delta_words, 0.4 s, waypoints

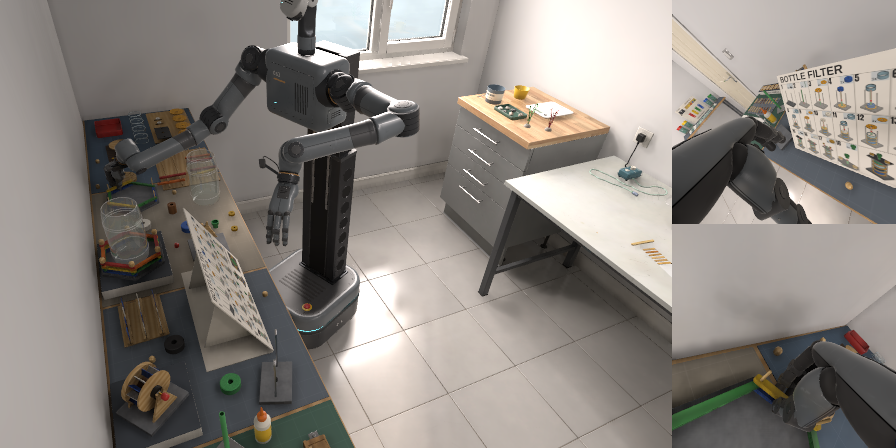R -831 1106 1644, -1 100 -1, -82 0 58, 4, tips 17 36 123, 24 57 125, 6 56 124, -14 43 56. L -121 871 1113, 1 100 0, 16 0 99, 96, tips 17 13 122, 29 -106 123, 6 -107 125, -18 -107 121. Base. Camera 1143, 3 61 80, 100 -6 0

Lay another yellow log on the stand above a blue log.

R right 0 open 5t500497500i500503500m500503500r500500500 L right 0 B500500500
